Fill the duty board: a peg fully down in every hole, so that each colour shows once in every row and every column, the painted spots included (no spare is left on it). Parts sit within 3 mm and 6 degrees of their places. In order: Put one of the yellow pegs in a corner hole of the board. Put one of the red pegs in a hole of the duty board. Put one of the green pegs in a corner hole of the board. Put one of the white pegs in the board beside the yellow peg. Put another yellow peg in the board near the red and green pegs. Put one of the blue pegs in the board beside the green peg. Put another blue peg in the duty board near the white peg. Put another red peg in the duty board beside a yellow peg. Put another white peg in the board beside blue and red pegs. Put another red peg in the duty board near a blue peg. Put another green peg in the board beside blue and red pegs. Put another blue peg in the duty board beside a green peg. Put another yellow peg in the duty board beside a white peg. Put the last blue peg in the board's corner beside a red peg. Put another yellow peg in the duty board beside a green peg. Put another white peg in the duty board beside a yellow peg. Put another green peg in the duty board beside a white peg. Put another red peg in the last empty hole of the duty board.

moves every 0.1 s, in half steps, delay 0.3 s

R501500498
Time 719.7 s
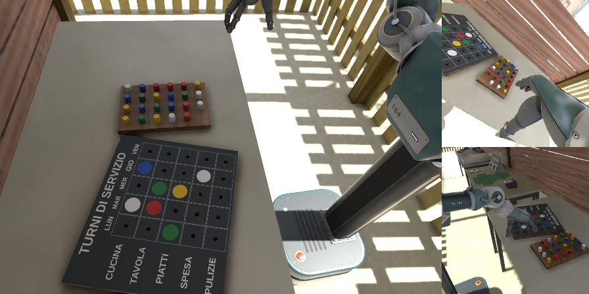C556 R526613429499600501402499481096t515488623i521606624m504606625r487607622l472604602e623549469

hold
Ri501500500r500489501l500498501
Ri502500500m501500500r500458494l502476507
Ri502500500m502500500r502437467l506446496
Rm502500500r503451448l507440468
Rl505463455
Rl501490466
Rl500500486
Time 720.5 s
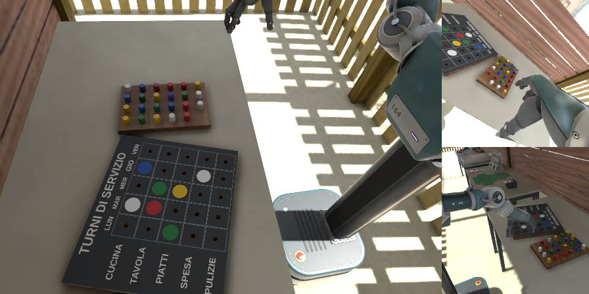C556 R526613429499600501402500481096t515488623i523605624m506606625r489542590l477549597e623549469

Ri500498501r500500495l500501494
R501498496t500506501i500491501m500494500
R501496496t500511501i500486501m500488500
Rt500512501i501488500m500488500
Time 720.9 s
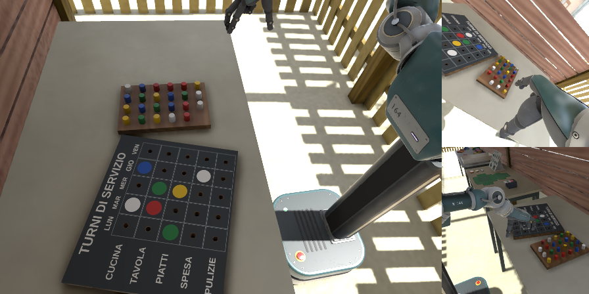C556 R526613429499600501402500481096t515488623i523605624m506606625r490540569l478538562e623549469

Rt500513500i501490500m500488500
Rt500512500i500489500m500488500
Rt500513500i500489500m500488500
Rt500512500i500489500m500488500
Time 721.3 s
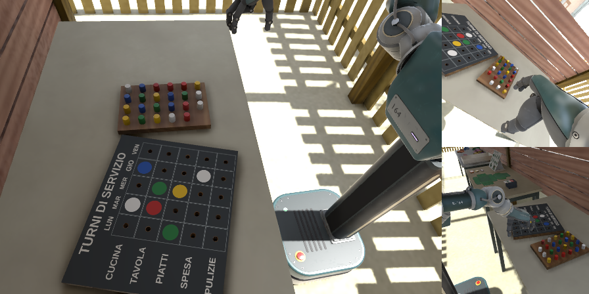C556 R526612429499600501402500481074t515502624i524589626m506592625r490540566l479539560e623549469

Rt500511500i500490500m500488500
Rt500509500i500494500m500495500
R503498497t500502500i500497500m500495500
Rt500502500i500499500
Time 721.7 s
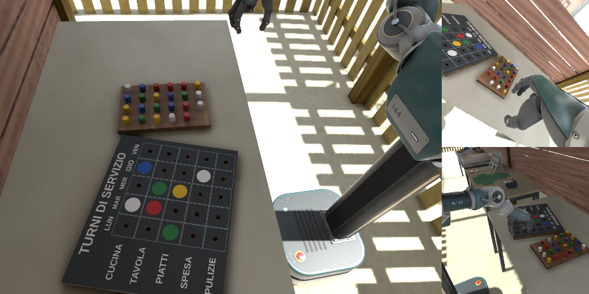C556 R526612429499600501402500481047t515515624i524577626m506579625r490540566l479539560e623549469

Rt500503499i500497499m500497499l500500499
R501500496t501511498i499494499m500494498r500500497l501500498
Rt500502500i500499500m500499500r500501500l501500500
Rt500498501i500502501m500501501r500500501l500500501
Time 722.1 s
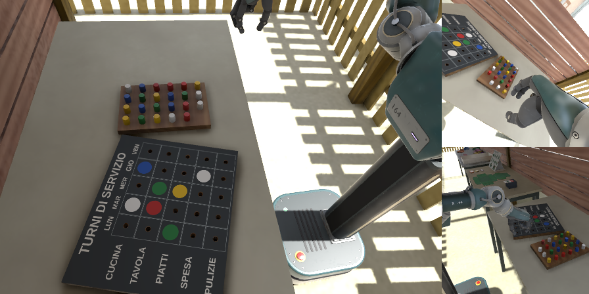C556 R526612429499600501402500481036t515521624i524572626m506572625r490540566l479539560e623549469

Rl500500501 B501500500
Ri500502500 B509502501
B521504503
Rt500499500 B530506504
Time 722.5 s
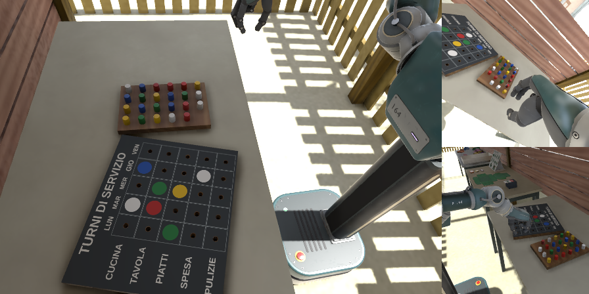C556 R526612429499600501402500481032t515523624i524571626m506571625r490540566l479539560e623549469

B528505505
B516503503
hold
hold
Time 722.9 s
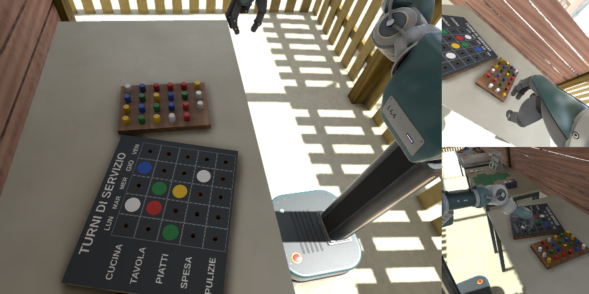C556 R518612425499600501402499481033t515523624i524572625m506571625r490540566l479539560e613549466

hold
hold
hold
hold
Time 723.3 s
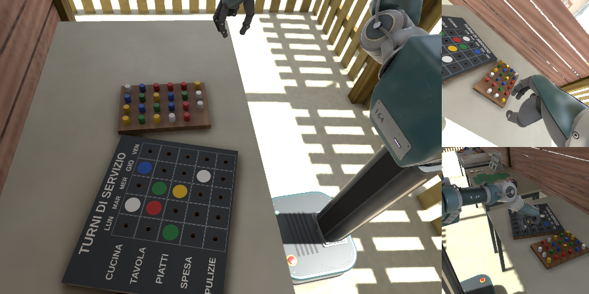C556 R516612424499600501402499480034t515522624i524572625m506571625r490540566l479539560e613549465

hold
hold
hold
Re500522513
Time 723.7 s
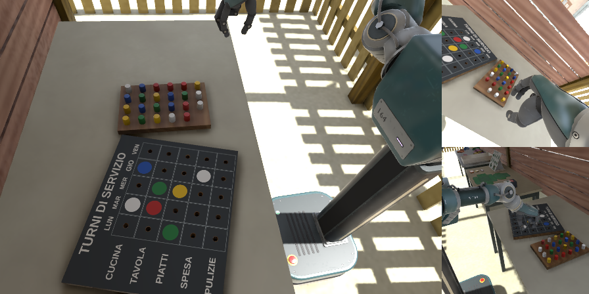C556 R515612423499600501402500480034t515522624i524572625m506571625r490540566l479539560e612549465

Re496546524
Re494560530
Re493556525
R499500496e490554522
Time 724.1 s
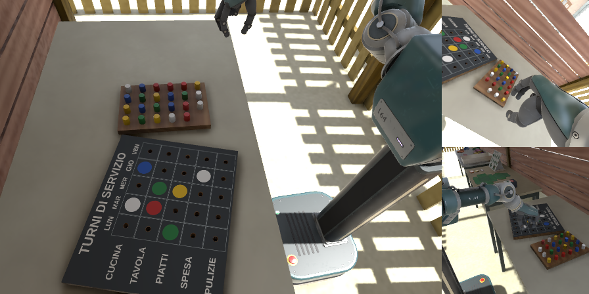C556 R516612423499600500402499480034t515522624i524572625m506571625r490540566l479539560e612553467

R489500490500498500500e477544517
R474502484500496500500e460538516
R452520474500494500500e430542513
R432542463502492501500
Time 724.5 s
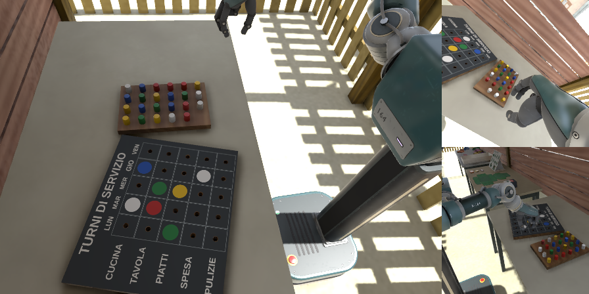C556 R514612423499600500402499480034t515522624i524572625m506571625r490540566l479539560e609564472

R422558457500490500500
R420560457500490500500
R421558459500490500500
R422558457501492503500
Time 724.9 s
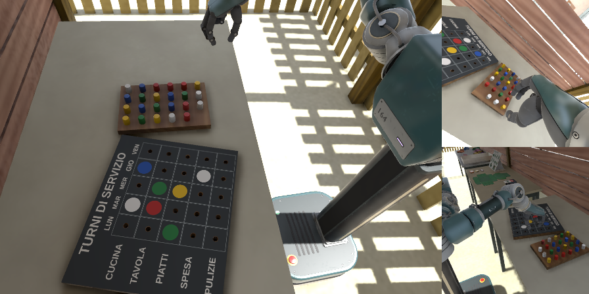C556 R500621416500600500403500474034t515522624i524572625m506571625r490540566l479539560e591578475

R422556455501490503500
R422556455501490503500
R422556457500490500500
R424558458500490500500
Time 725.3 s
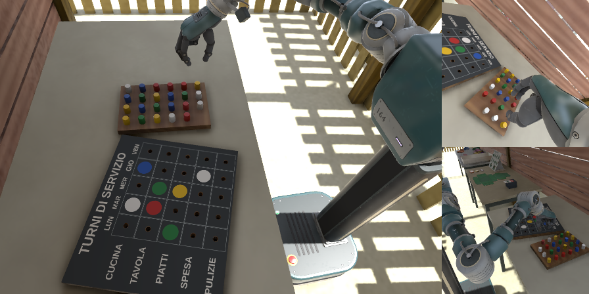C556 R486632410500600500405500469034t515522624i524572625m506571625r490540566l479539560e570608468

R424558458501490503500
R423558460501492503500
R423558460501492503500
R421554459499490502500
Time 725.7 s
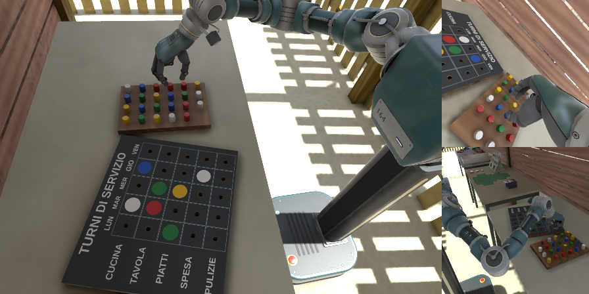C556 R468645401501600500408501461034t515522624i524572625m506571625r490540566l479539560e556621456

R414536456499490502500
R408514454499490502500
R419508458501490503500
R437514469501492504500
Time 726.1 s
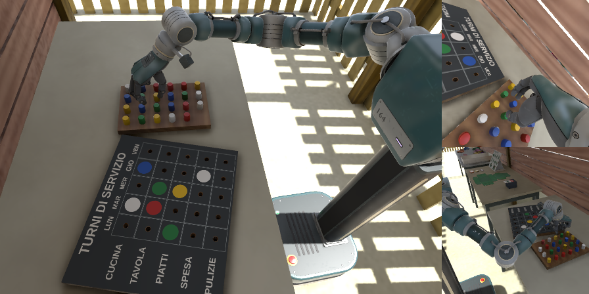C556 R453655394501600500410501456034t515522624i524572625m506571625r490540566l479539560e544627441

R462518482
R480514491499498502500
R495508496
hold
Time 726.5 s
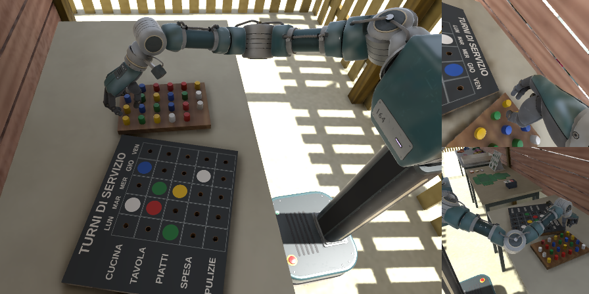C556 R439658387500600500413500451034t515522624i524572625m506571625r490540566l479539560e535626428

hold
hold
hold
hold
R502496501
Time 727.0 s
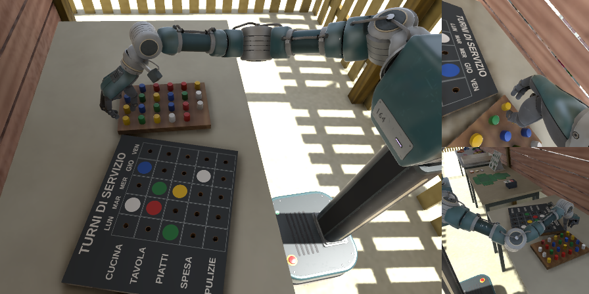C556 R438659386500600500413500451034t515522624i524572625m506571625r490540566l479539560e534626427

hold
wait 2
R504508501
R503516503
R503514503
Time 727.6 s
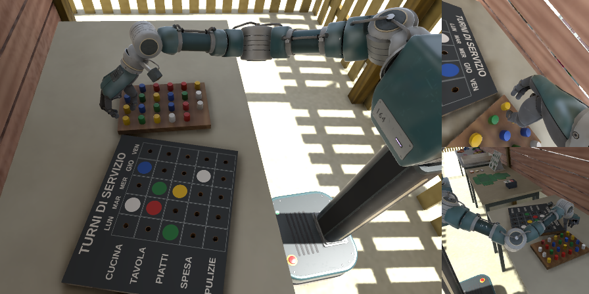C556 R438659387500600500413500451034t515522624i524572625m506571625r490540566l479539560e534626427

hold
hold
hold
hold
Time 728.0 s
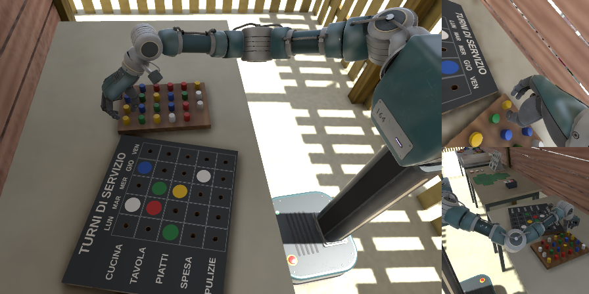C556 R438661387500600500413500451034t515522624i524572625m506571625r490540566l479539560e535627427

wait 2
R503514497t500506500i500494500m500494500
R501530496t500512500i500489500m500489500
R503536497t500504499i500499499m500499499r500500499
R503528497t501509498i500496499m500496499r500501498l500500498
R503518497t500503500i500495500m500496500r500501500l501500500
R503512499t500501501i500497501m500496501r500500501l500500501
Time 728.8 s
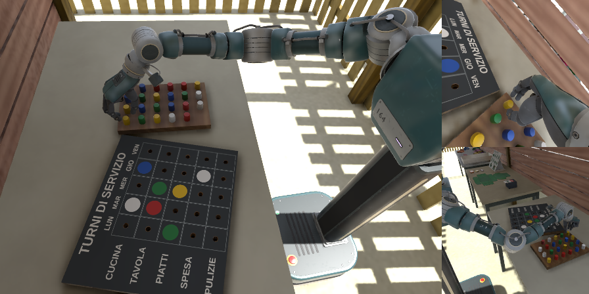C556 R438665387501600500413500451019t515530625i524564626m506563626r490540566l479539560e535629427

Rt499495501i500499500m500502500l500500501
R503502499t500505498m500499499r500500499
Rt501511496i499496498m500495497r500500497l500500497
Rt501514496i499494498m500492497l501500497
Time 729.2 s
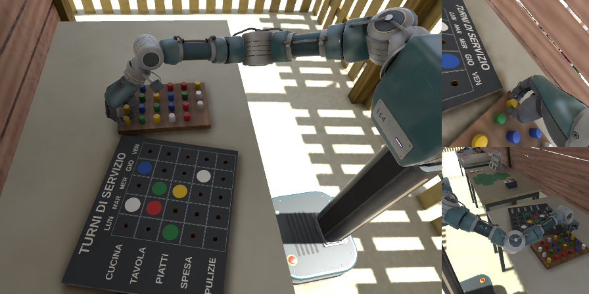C556 R438669387500600500413500451017t515531625i524562626m506563626r490540566l479539560e536630426

Rt501511497i499493498r500500497
Rr500500497l501501497
hold
Rt500512497r500500497l500500498
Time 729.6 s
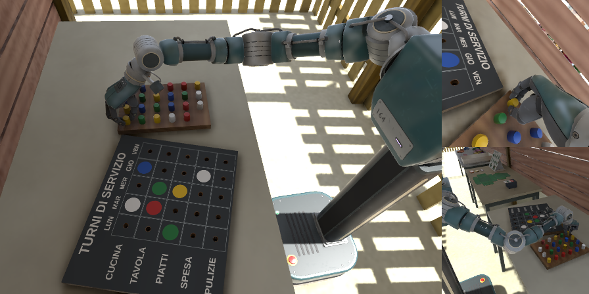C556 R438669387500600500413500451013t516534623i524561625m506562625r490540564l479539557e536630426

Rr500500497l500500498
R503494499
R503488499r499501498l500501498
R503478499
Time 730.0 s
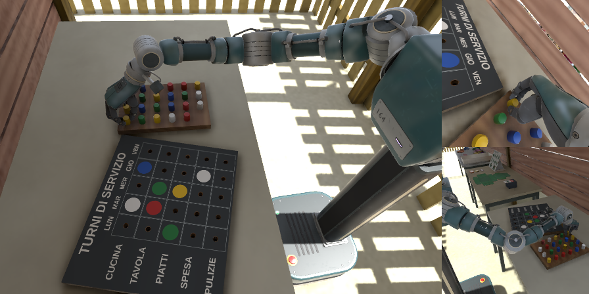C556 R438669387500600500413500451012t515534624i524561625m506562625r491540560l479540554e536630426

R503468499t501512496r500501498
R503452497r500501498l500501499e491478507
R505434493
R508428473m500493497r500501499l500501499
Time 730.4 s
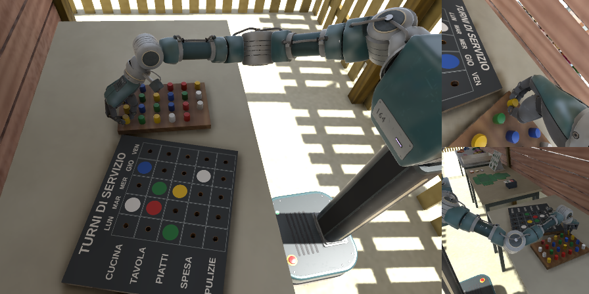C556 R438667387500600500413500451012t515534624i524561625m506562625r490541558l479541552e535628427

R512434443500498500500
R518450415
R519464405500498500500
R522480402500496500500
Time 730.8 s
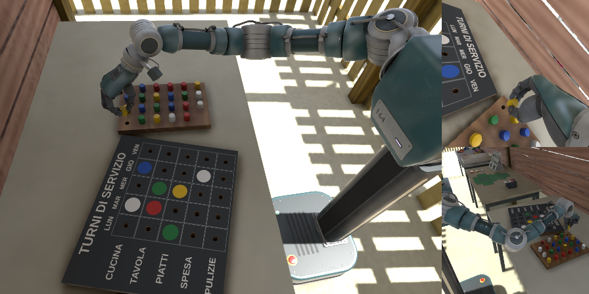C556 R439653382500600500413500450012t515534624i524561625m507562625r490542556l478542551e533624426

R522490404
R522496402
R522498402500498500500
R520498401499496502500
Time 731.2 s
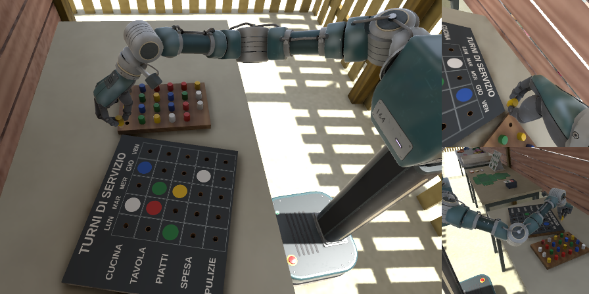C556 R442648365500600500414500449012t515534624i524561625m507562625r490542556l478542551e529624418

R520498403499496502500
R520498403e488494445
R522498404500498500500
R522500402500496500500
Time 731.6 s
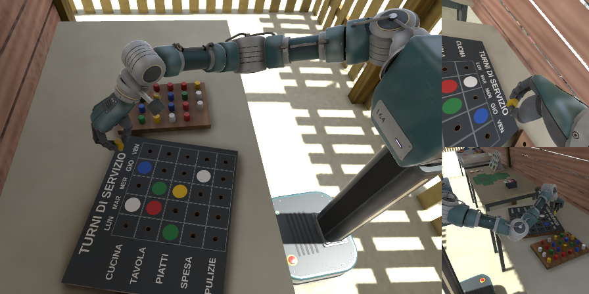C556 R446648345500600500415500447012t515534624i524561625m507562625r490542556l478542551e527625407

R523502394
R521510395499498502500
R521526406499498502500
R517540429
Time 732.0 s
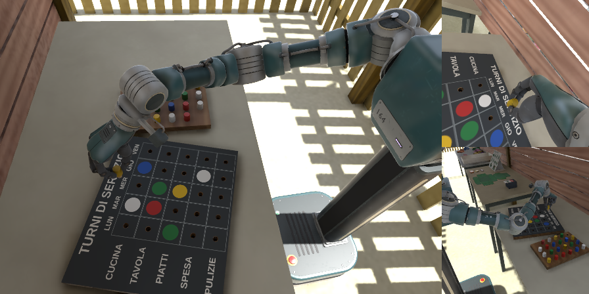C556 R450648323500600500416500445012t515534624i524561625m507562625r490542556l478542551e524623394

R512550453500498500500t500513495r499501500
R508548473
R504534489
R504516495
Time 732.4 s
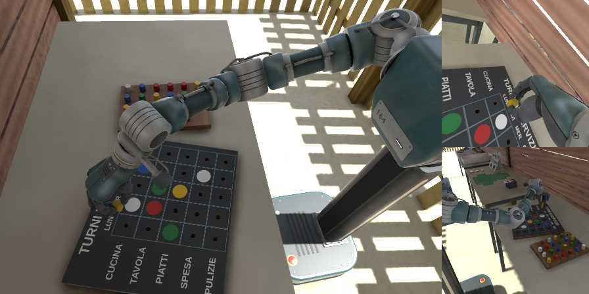C556 R453655308500600500417500444012t515534624i524561625m507562625r490542556l478542551e526625383

hold
hold
hold
hold
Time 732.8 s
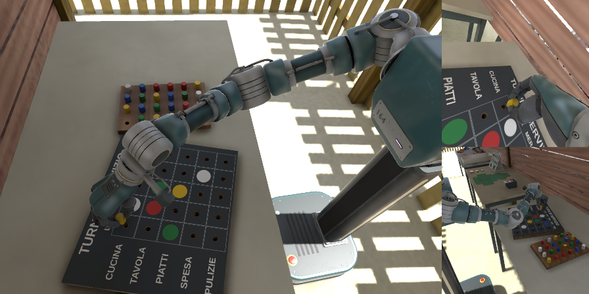C556 R453661306500600500417500444012t515534623i524561625m507562625r490543556l478542551e527627382

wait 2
R503502499
R503506499
R505510498
R505510498
R505510498
R505510498
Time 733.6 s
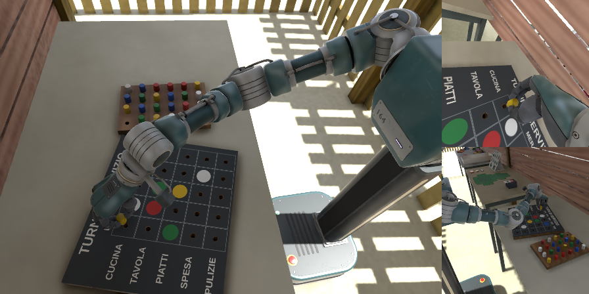C556 R453661306500600500417500444012t515534623i524561625m507562625r490543556l478542551e527627382

R505512498
R503512499
R503512499
R503510499
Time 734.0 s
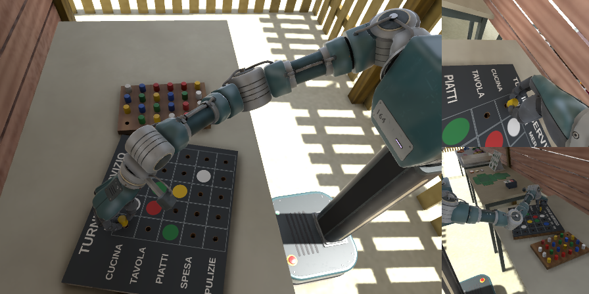C556 R454664306500600500417500444012t515534623i524561625m507562625r490543556l478542551e527629382

R503510499
R503512499
R503512499
R503510499
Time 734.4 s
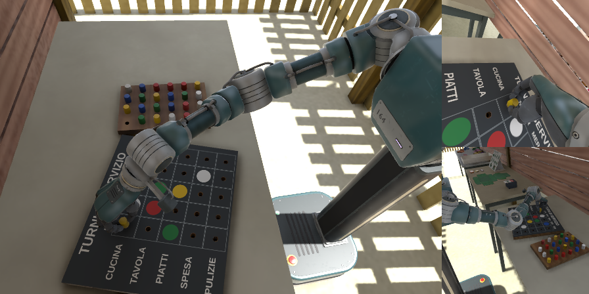C556 R454666306500600500417500444012t515534623i524561625m507562625r490543556l478542551e528629382

hold
hold
hold
Rt501507498i500497499m499496499
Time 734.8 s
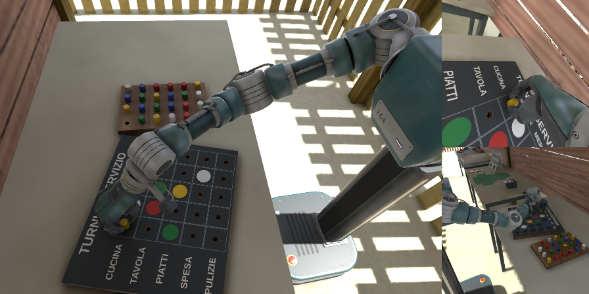C556 R453669306500600500417500444012t515534623i524561625m507562625r490543556l478542551e528630381

R503500499t500501500i500499500m500499500
Rt500499500i500501500m500501500
Rt500499500i500502500m501502500
R503494499t500498500i500502500m500502500
R503486499t500498500i500503500m500503500
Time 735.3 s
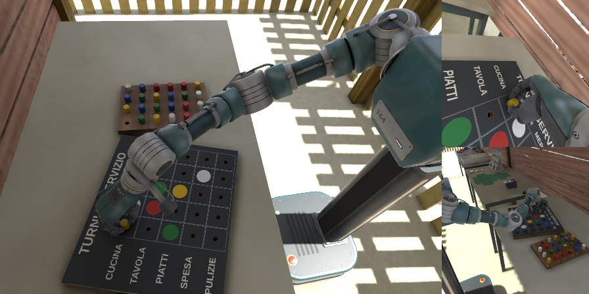C556 R453669306500600500417500444015t515532624i524562625m506563625r490543556l478542551e528630381

R504464501t500492500i500507500m500507500r500498502l500499501
R506448506i500507500r501497504l501498505e488478511
R511440527500504500500t500494500r500499506l500499504
R519446554500508500500r500500504l501498504
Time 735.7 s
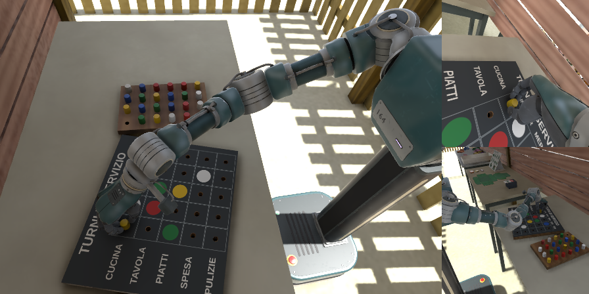C556 R454666306500600500417500444022t515529624i524566625m507567625r490542556l478542551e528629382

R529460578500512500500r500500503l501498503
R535476593500514500500r500500502l501499503
R538490601501514498500r500500502
R538498603501514498500r500500502
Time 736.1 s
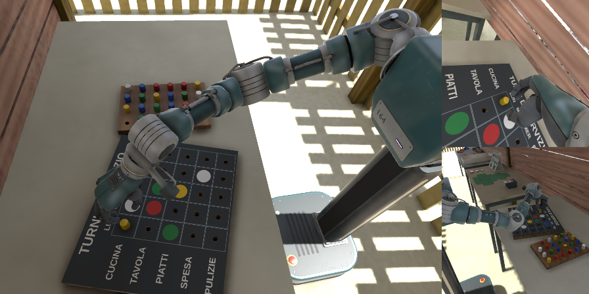C556 R456656313499600500415499447032t515523624i524571625m507571625r490541562l479539556e527629392

R538500603501516498500r500500502l500500501
R538502603501516498500l500500501
R538500603501516498500r500500501e535504591
R538500603501514498500t500499500
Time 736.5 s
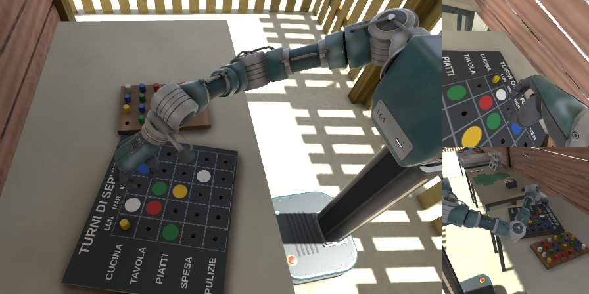C556 R464654336499600500410499457033t515523624i524571625m507571625r490540565l479539559e532633411

R536500602500514500500
R537500600500514500500
R537504600501516498500
R537508600501516498500
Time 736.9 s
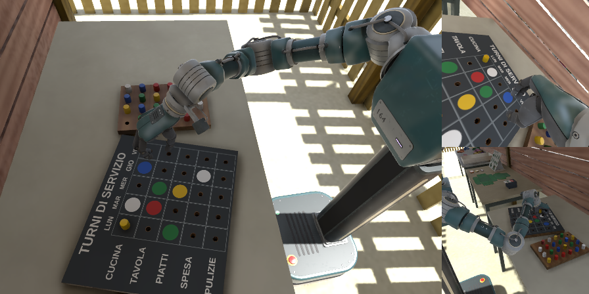C556 R471654357499600499406499467033t515522624i524571625m507571625r490540566l479539559e540634429

R538512603501516498500
R537514600502514501500
R532520584502512501500
R525526562500508500500
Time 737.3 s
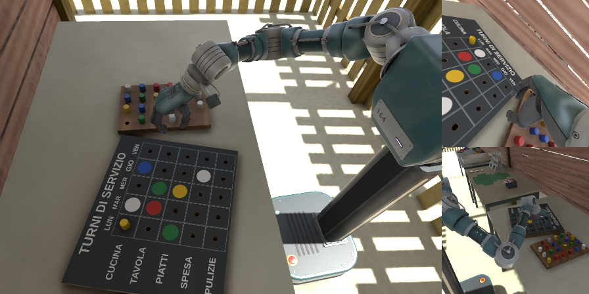C556 R479656378500600499402500478034t515522624i524571625m507571625r490540566l479539559e552632446

R514524537501506498500
R508518520
R504510506
R504504501500500500500
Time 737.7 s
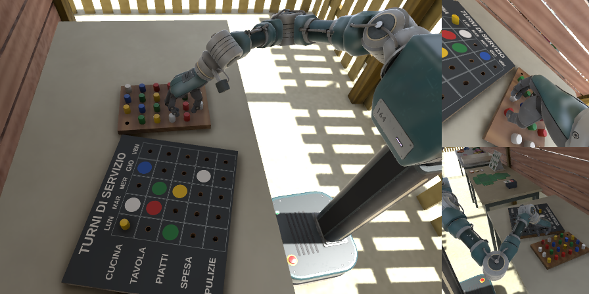C556 R484660392500600500401500484034t515522624i524571625m507571625r490540566l479539559e563628457

hold
hold
hold
hold
